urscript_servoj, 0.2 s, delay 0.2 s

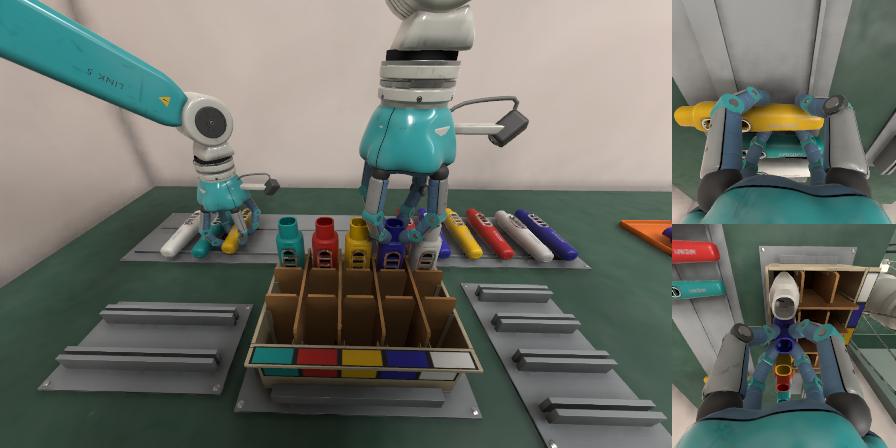R joints 93 35 -92 106 92 -71 -46, 388 -64 151, 0 0 -100, -70 72 0, 16, tips 0 -15 123, 16 0 122, 0 15 123, -14 0 123. L joints 84 33 -109 65 -75 55 -91, 544 197 23, 1 0 -100, -72 -69 -1, 42, tips 0 25 124, 29 0 124, 0 -30 123, -27 0 123. Torso joints 447. Base. Head 0 34. Camera 166 0 305, 83 0 -56, 0 -100 0
servoj([1.6202, 0.6090, -1.6000, 1.8518, 1.5977, -1.2429, -0.7944]) # right
rq_move(222) # right
set_thumb([0.000, -0.015, 0.123]) # right
set_index([0.016, 0.000, 0.122]) # right
set_middle([0.000, 0.015, 0.123]) # right
set_ring([-0.014, 0.000, 0.123]) # right
servoj([1.4617, 0.5725, -1.9053, 1.1382, -1.3129, 0.9540, -1.5969]) # left
rq_move(171) # left
set_thumb([0.000, 0.025, 0.124]) # left
set_index([0.029, 0.000, 0.124]) # left
set_middle([0.000, -0.030, 0.123]) # left
set_ring([-0.027, 0.000, 0.123]) # left
set_torso([0.447])
set_base([0.000, 0.000, 0.0000])
set_head([0.0013, 0.5897])

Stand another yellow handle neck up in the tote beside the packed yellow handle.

servoj([1.6154, 0.6076, -1.6019, 1.8499, 1.5935, -1.2411, -0.7942]) # right
rq_move(253) # right
set_thumb([0.000, -0.011, 0.120]) # right
set_index([0.010, 0.000, 0.119]) # right
set_middle([0.000, 0.008, 0.120]) # right
set_ring([-0.007, 0.000, 0.120]) # right
servoj([1.4576, 0.5688, -1.9054, 1.1330, -1.3130, 0.9522, -1.5995]) # left
rq_move(214) # left
set_thumb([0.000, 0.008, 0.115]) # left
set_index([0.004, 0.000, 0.112]) # left
set_middle([0.000, -0.004, 0.112]) # left
set_ring([-0.002, 0.000, 0.112]) # left
